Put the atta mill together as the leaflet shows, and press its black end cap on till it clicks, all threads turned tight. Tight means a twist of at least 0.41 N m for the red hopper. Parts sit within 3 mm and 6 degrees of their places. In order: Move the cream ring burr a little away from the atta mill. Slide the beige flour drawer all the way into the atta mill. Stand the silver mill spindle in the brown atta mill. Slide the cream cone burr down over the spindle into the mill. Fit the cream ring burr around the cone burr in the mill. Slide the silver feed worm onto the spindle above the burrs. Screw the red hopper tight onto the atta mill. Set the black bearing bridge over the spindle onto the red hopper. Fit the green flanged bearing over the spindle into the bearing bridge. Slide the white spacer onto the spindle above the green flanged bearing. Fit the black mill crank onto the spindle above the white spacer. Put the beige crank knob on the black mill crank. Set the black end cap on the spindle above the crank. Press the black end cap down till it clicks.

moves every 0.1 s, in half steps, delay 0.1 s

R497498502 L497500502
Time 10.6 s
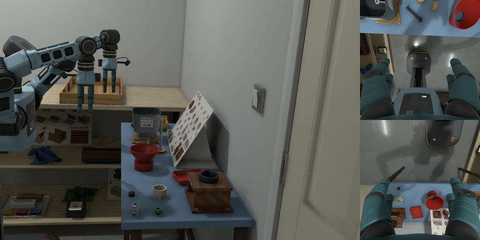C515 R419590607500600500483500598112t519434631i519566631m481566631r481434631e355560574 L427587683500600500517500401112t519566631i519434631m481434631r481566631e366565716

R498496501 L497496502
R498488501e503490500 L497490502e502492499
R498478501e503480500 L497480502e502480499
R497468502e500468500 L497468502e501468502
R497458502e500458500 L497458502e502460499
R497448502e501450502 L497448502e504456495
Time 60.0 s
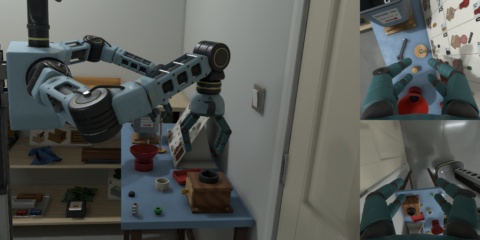C515 R522580481500600500400500495062t519461631i519539631m481538631r481461631e461554445 L486618689506596528598500479030t519523631i519477631m481477631r481523631e408544672

L501488554508524497500
hold
hold
hold
L499500498502500499500
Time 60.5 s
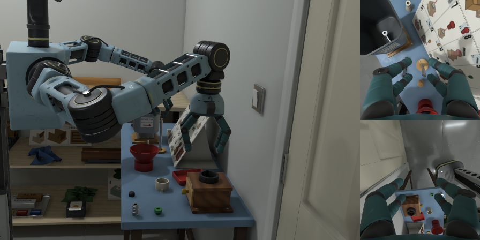C515 R522580481500600500400500495062t519461631i519539631m481538631r481461631e461554445 L487616699512594531594500465030t519523631i519477631m481477631r481523631e406545673

hold
hold
L506512495
L514524492
L514538492
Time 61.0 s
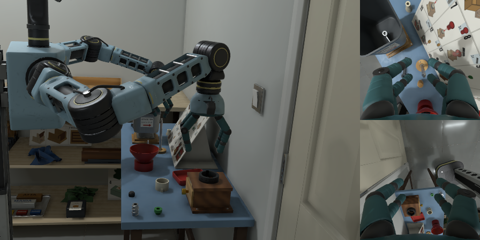C515 R522580481500600500400500495062t519461631i519539631m481538631r481461631e461554445 L488617698512594532594500465030t519523631i519477631m481477631r481523631e408545672

L506544495
L500542497
L497532500502502499500
hold
L497506500
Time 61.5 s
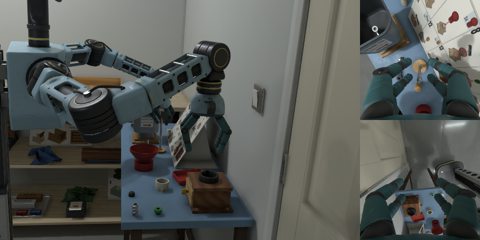C515 R522580481500600500400500495062t519461631i519539631m481538631r481461631e461554445 L489626698512594532594500465030t519523631i519477631m481477631r481523631e410549671

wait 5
L496500498
hold
hold
hold
Lm500508501r500492500
Lm500513498r500487497
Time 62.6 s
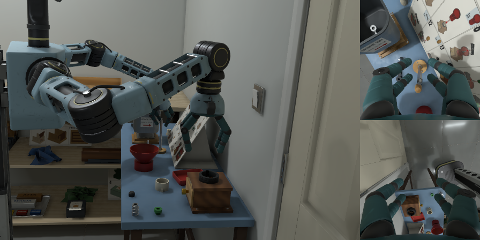C515 R522580481500600500400500495062t519461631i519539631m481538631r481461631e461554445 L489627697512594532593500464030t519523631i519477631m481477631r481523631e410549671

Lm500513497r500486497
Lm500514496r500487496
Lm500512496r500488496
Lm500513495r500487495
Lm500513494r500487494
